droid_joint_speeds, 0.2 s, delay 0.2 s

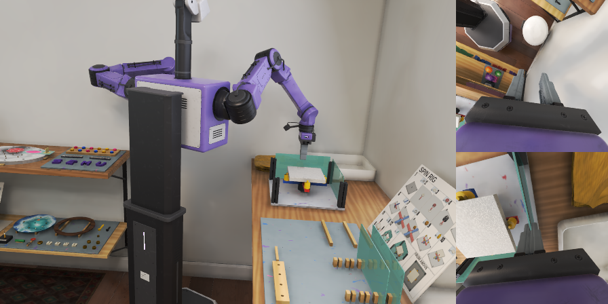R joints 126 -7 -20 89 43 -51 47, 545 -327 135, 0 0 -100, 88 47 0, 2. L joints 153 84 39 124 -38 -119 34, 393 351 293, 0 0 -100, 71 71 0, 33. Torso joints 805. Base. Camera -1137 -929 666, 82 49 -29, 53 -85 5

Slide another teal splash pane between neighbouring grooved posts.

[-0.02, 0.00, 0.00, -0.03, 0.00, -0.01, 0.01, 1.00, -0.02, -0.03, 0.00, -0.02, -0.01, 0.03, -0.02, 0.65, -0.001, 0.000, 0.000, 0.00]
